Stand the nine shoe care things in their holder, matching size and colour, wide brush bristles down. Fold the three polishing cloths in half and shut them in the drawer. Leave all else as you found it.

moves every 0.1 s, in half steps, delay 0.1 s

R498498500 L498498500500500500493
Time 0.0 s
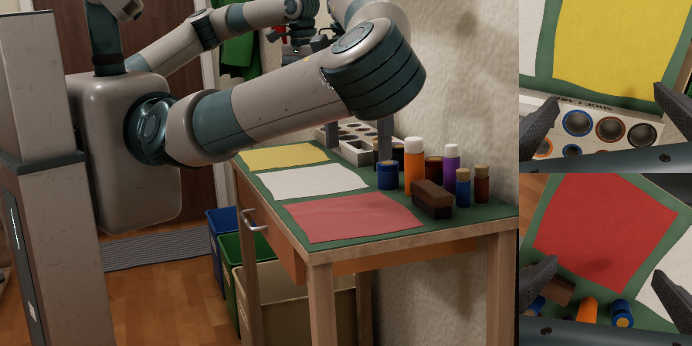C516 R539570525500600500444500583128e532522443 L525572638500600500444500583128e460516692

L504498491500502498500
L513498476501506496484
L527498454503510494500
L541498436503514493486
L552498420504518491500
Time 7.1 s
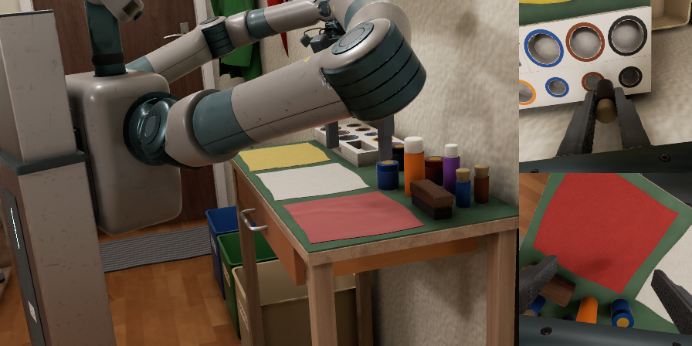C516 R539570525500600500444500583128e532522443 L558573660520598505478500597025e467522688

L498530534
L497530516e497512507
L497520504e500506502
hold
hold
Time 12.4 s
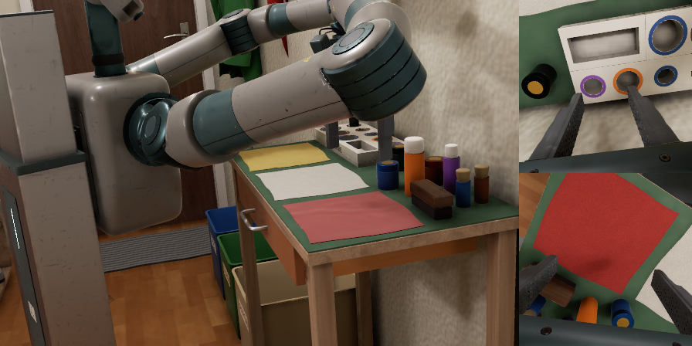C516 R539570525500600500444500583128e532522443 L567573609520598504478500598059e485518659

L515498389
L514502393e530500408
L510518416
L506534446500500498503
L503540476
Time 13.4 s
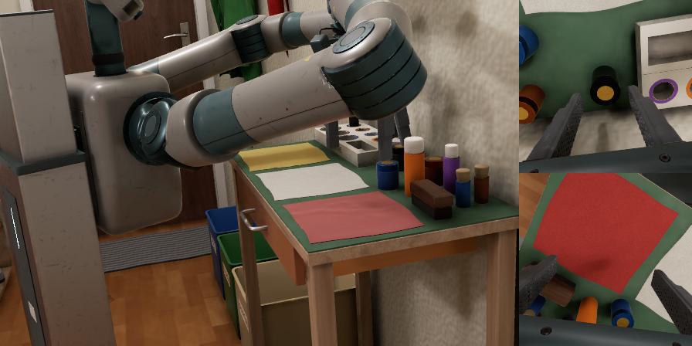C516 R539570525500600500444500583128e533522443 L570581584520598505478500598062e494522638

L498498502
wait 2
L498508502
L498520502
L500532502
L502536502
L502532500
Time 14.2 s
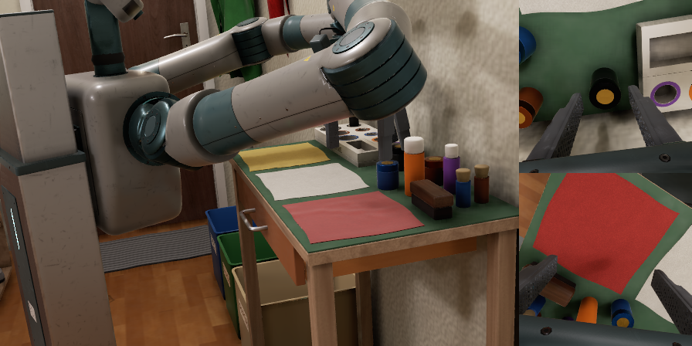C516 R539570525500600500444500583128e533522443 L571584584520598505478500598062e494524639

L500524500
L498514500
hold
hold
hold
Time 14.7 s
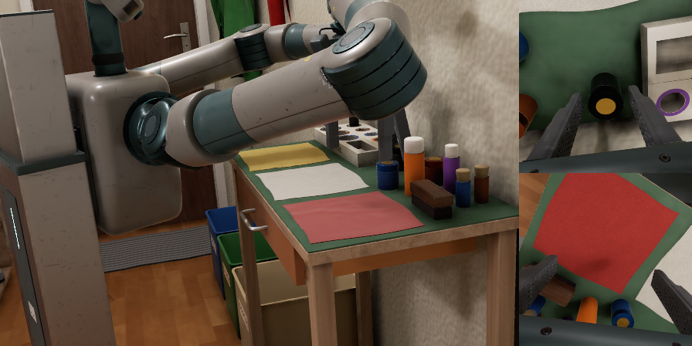C516 R539570525500600500444500583128e533522443 L571589584520598505478500598062e495527639

L498498502498500500492
hold
L496498501500500500492
hold
L496496499500500500492
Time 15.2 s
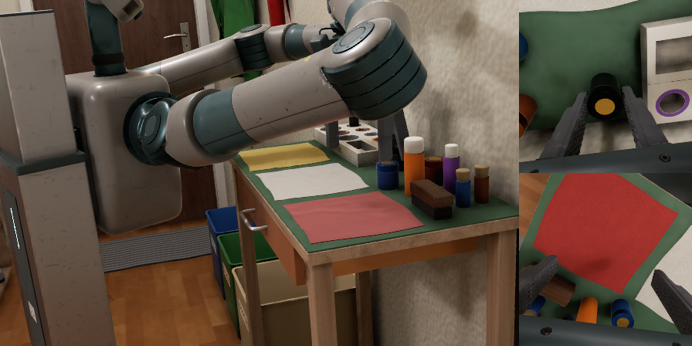C516 R539570525500600500444500583128e533522443 L571590585520598504478500598046e495527640

hold
hold
hold
L498480500500500500492e498486491
L498460502
L496432501
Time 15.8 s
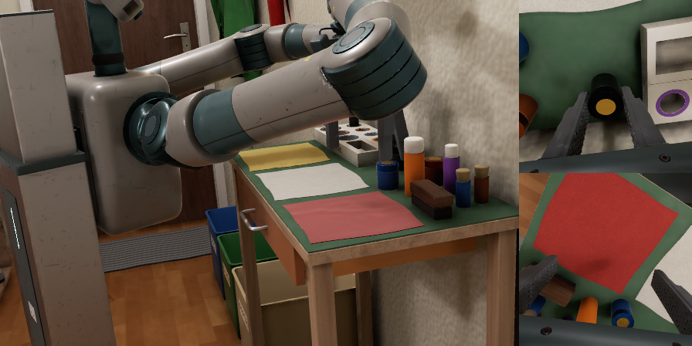C516 R539570525500600500444500583128e533522443 L571589584520598504478501598043e495527640

L492420509
L484430532
L474452562
L465476587e471486580
L461490600e464492593
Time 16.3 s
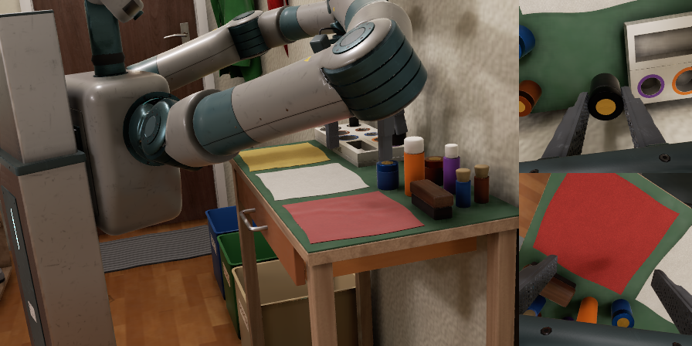C516 R539570525500600501444500583128e533522443 L569575589520598504478500598043e492519643

L458496604500500500500e459498596
L458498604e458502592
L458498606
L458498606
L458498606
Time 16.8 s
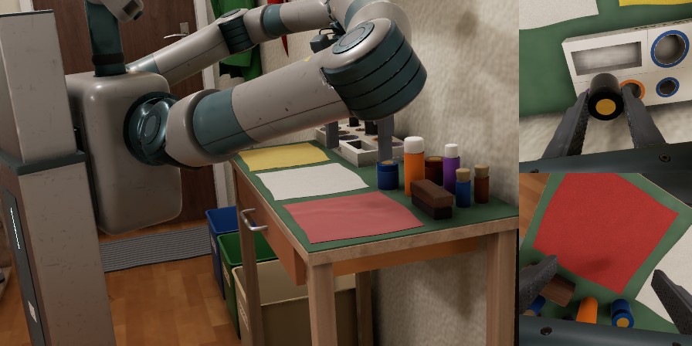C516 R539570525500600500444500583128e532522443 L561574613521598504478501598043e482518665

L458498606
L458496606e445506573
L458496606e442502568
L458496606
L458498606
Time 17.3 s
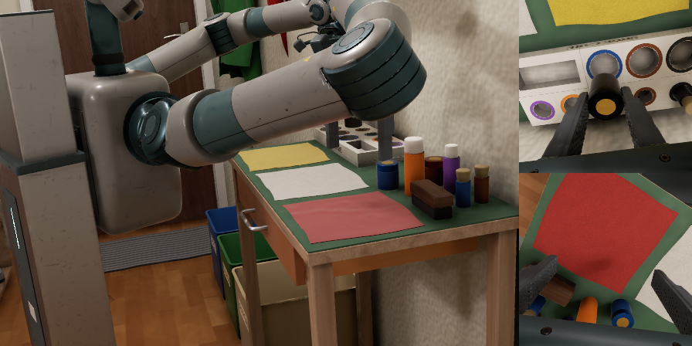C516 R539570525500600500444500583128e532522443 L552574637521598504478501598043e470520684

L458498606
L458500604
L465508587
L473518566
L485526538
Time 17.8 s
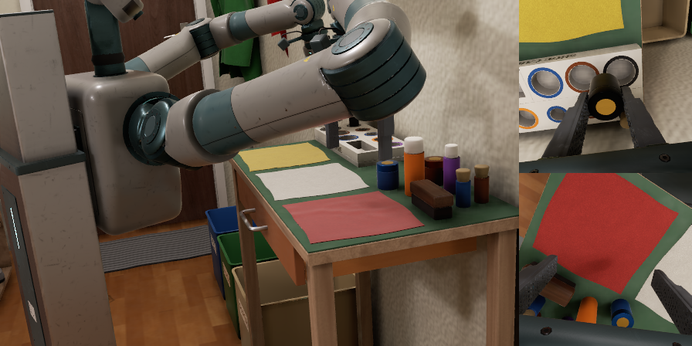C516 R539570525500600500444500583128e532522443 L543574660521598504478501598043e456523698

L491528517e494514509
L495520503e500506502
hold
hold
hold
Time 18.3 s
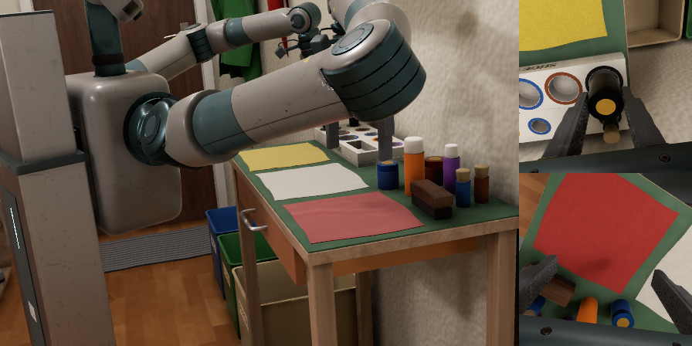C516 R539570525500600500444500583128e532522443 L542580665520598504478500598043e453526701

hold
L496498499
L496500497
L496504497
L498508500
L498510502
L498510502
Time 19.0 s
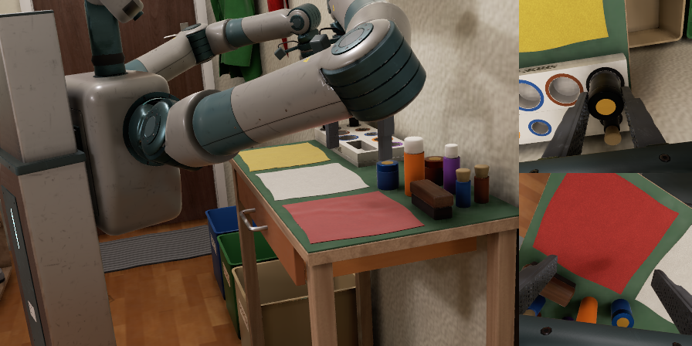C516 R539570525500600500444500583128e532522443 L542581665520598504478500598043e453526701

L496510499
L498510500
L498512500
L498512502
L496510501
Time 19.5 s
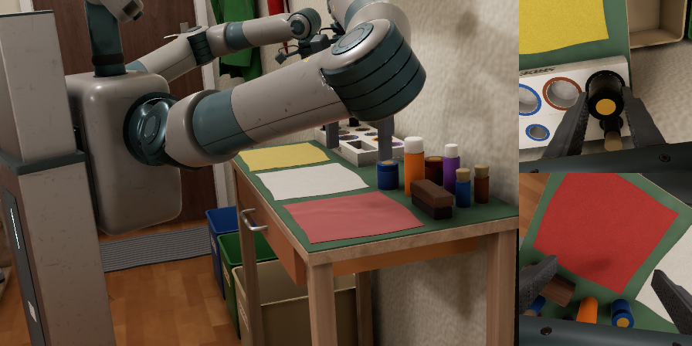C516 R539570525500600500444500583128e532522443 L542584665520598504478501598043e453528702

L496510501
L498510500
L498510500
L498506500
hold
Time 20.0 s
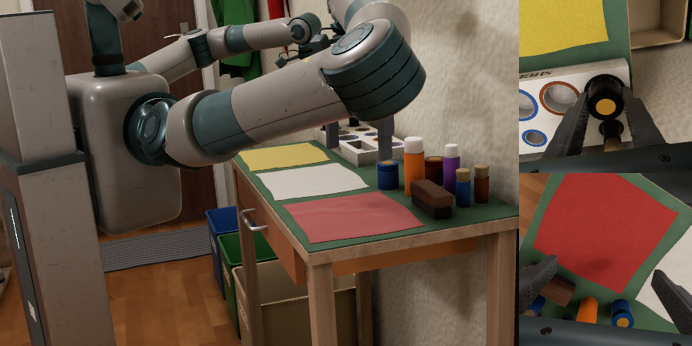C516 R539570525500600500444500583128e532522443 L542587665520598504478500598043e453529702

hold
L498502500500500500517
hold
hold
hold
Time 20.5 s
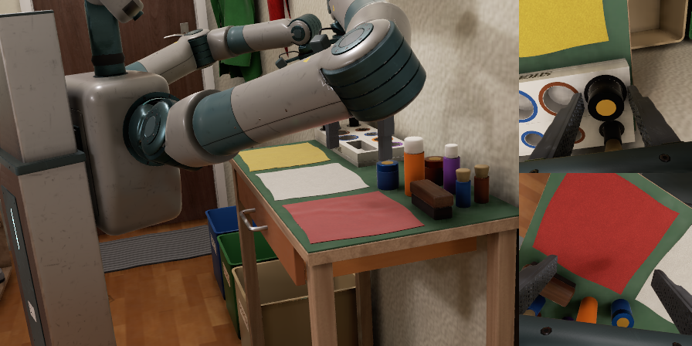C516 R539570525500600500444500583128e532522443 L542587665520598504478500598060e453530702

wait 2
R502498511500504498493 L498482502
R508500522503508494480 L496466501
R515500539503514493500 L491446504
R519500550504518491486 L480438506500500502500
R523500559504522489500 L458442518499500506500
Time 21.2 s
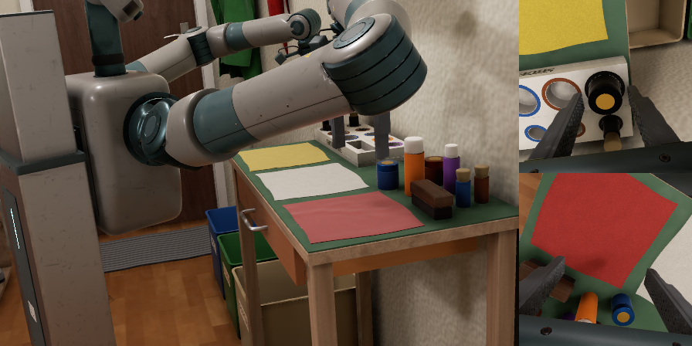C516 R541570528502600502448500586108e533520445 L541582665520598504478500598060e453527702

R527502564507524487485 L434458528496500509500e460476519
R528502564507526485500 L416472535496500511500
R527502564507526485485 L407478537496500511500
R527502564507524485500 L405482539497500514500
R529502562507522487494 L405480539497500514500
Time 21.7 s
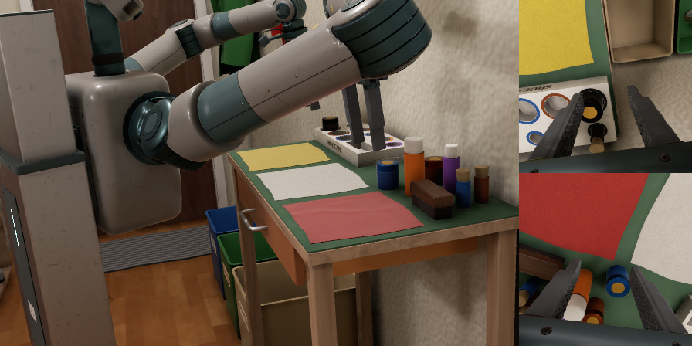C516 R547571542513599503465501594064e538510456 L527573671514599502478501598060e443523706

R539508552506518489500 L405480539497500514500
R546518539503512493500 L407480539497500514500
R540532524e518504526 L414482535498500512500e441494519
R526542511e513510515 L425484531498500512500
R512540502 L441488523498500510500
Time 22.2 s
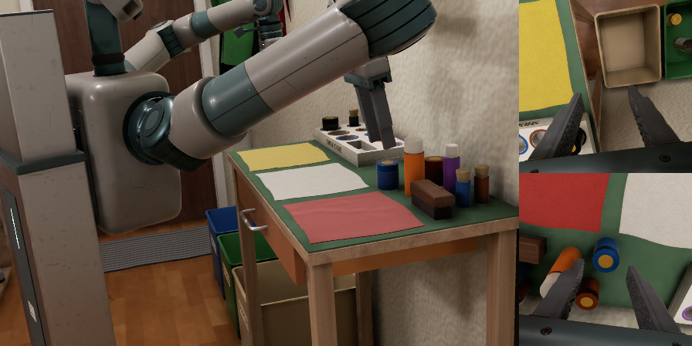C516 R556574553520598504478500597058e543506466 L507569680505600501478500598060e428522713

R502530500 L459492515
R500516500 L476494508499500504500
R498506500
hold
hold
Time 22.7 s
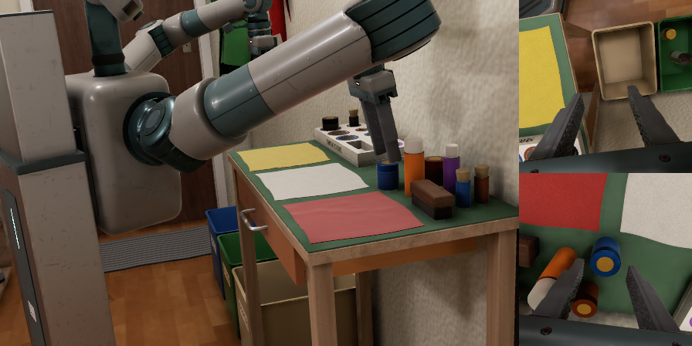C516 R558581554520598504478500597058e544508466 L498568684500600500478500598060e422521715

hold
hold
hold
R496496499 L498500498
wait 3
R498504498
R500512498e510518502
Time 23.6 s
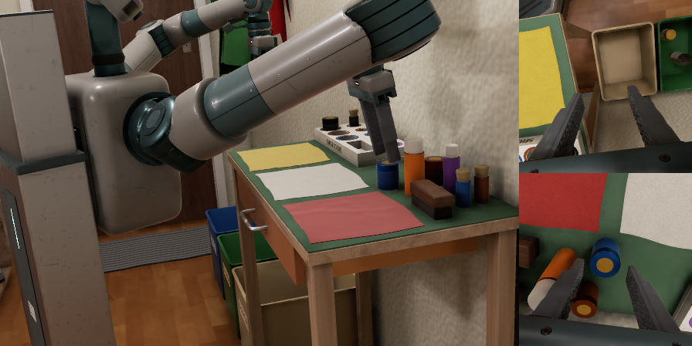C516 R558581554520598505478500597058e544508466 L498568684500600500478500598060e422521715

R500522498500502500500e516530501
R500530500
R500532500
R500530500
R500522498
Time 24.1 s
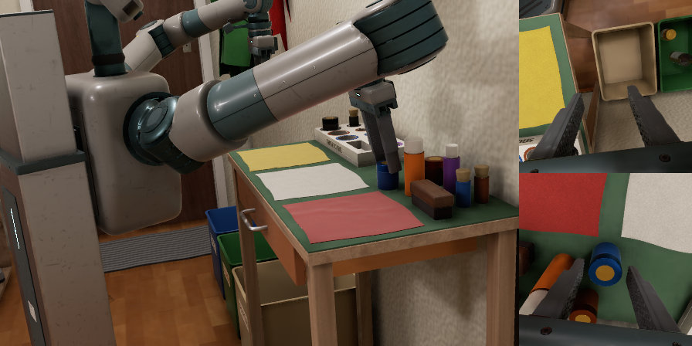C516 R558587553520598504478500598058e546513466 L499568684500600500478500598060e422522715

R498514498 L498498500
hold
R498502500
hold
hold
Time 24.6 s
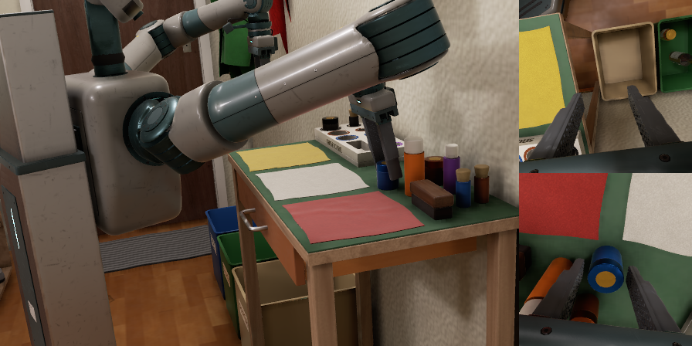C516 R558589553520598504478500598058e547515466 L499568684500600500478500598060e422521715

hold
R498498500500500500492
hold
R498498500500500500492
R498498500500500500492
R498498500500500500492
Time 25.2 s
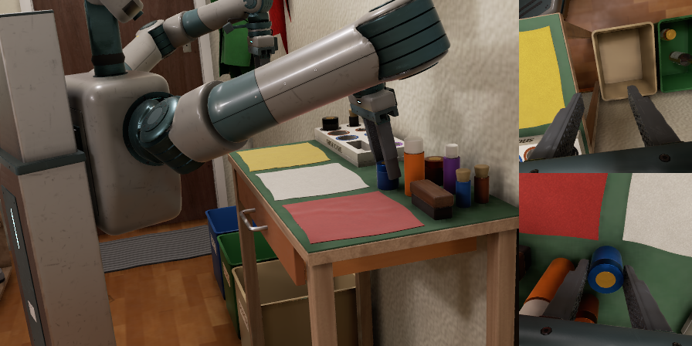C516 R558590553520598504478500598046e547515466 L499568684500600500478500598060e422521715

hold
hold
R498498500500500498492
hold
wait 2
R498480500
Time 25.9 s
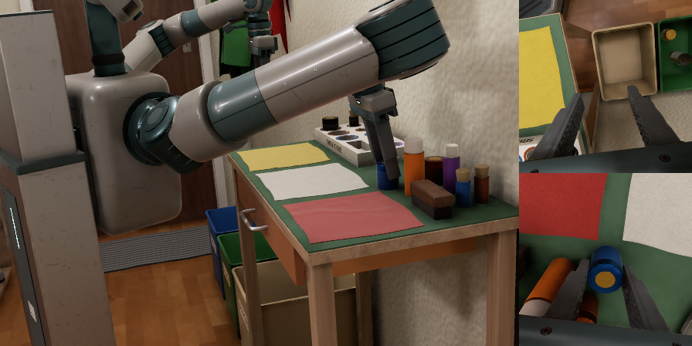C516 R558589553521598504478500598043e547515466 L499568684500600500478500598060e422521715

R498462502
R495436505
R492422511e490462512
R492432533e497452536
R489452559e506448564
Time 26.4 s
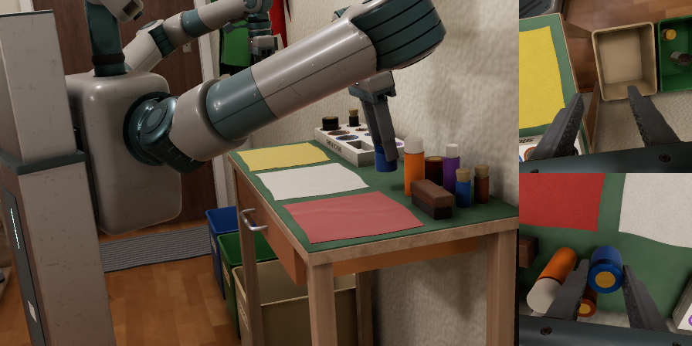C516 R558578555521598505478500598043e546511466 L499568684500600500478500598060e422521715

R488476585e515448590
R485490599e519456603
R484496605e520462610
R484498605502500500500e516468611
R484498605e511472612
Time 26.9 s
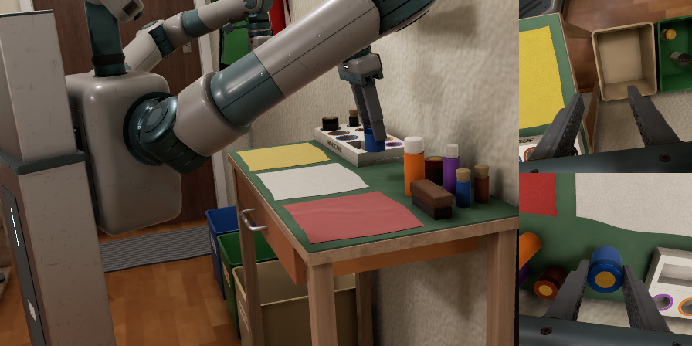C516 R555574575521598504479501598043e548500486 L499568684500600500478500598060e422522715

R486498605e507478611
R486498607e505482611
R484498607e502488610
R484498605e498490609
R485498603e494496607
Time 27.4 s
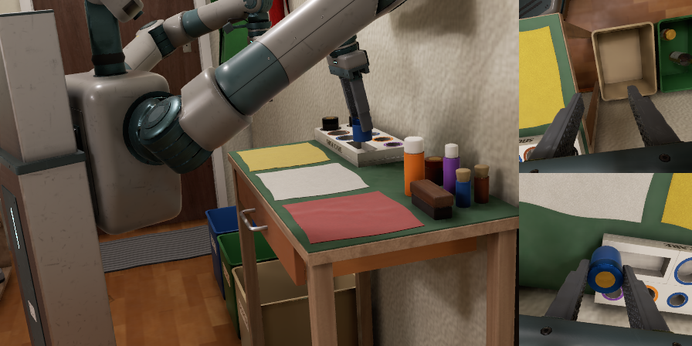C516 R553574599520598504479501598043e550494511 L498568684500600500478500598060e422521715

R486498605e490498606
R486498605e488504606
R486498605e484506605
R485500601e481510600
R488506585
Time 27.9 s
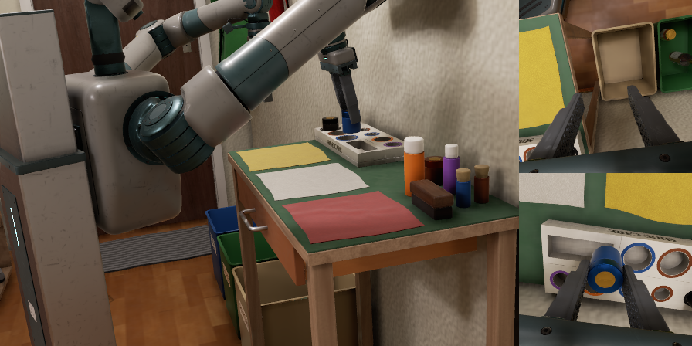C516 R550574623520598504479501598043e548493535 L498568684500600500478500598060e422521715

R490516565
R495524536
R497526514
R500518500
hold
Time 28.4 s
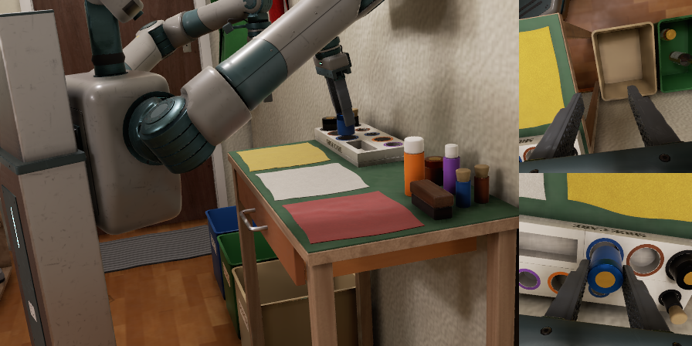C516 R549579635520598504479500598043e546496549 L498568684500600500478500598060e422521715

hold
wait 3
R501496496
hold
R501498496
hold
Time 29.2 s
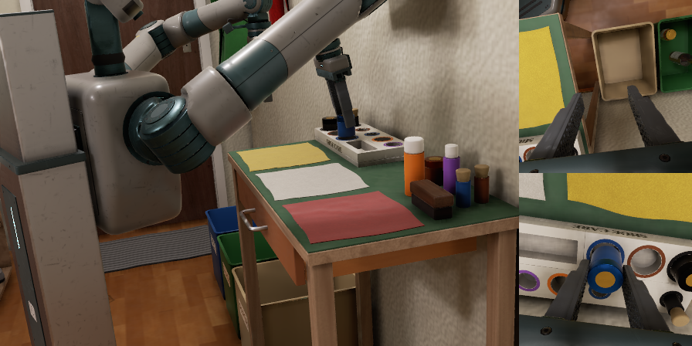C516 R549579634520598504479500598043e546497549 L498568684500600500478500598060e422521715

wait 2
R499500496
R499502494
R499506496
R501508496
R500510498
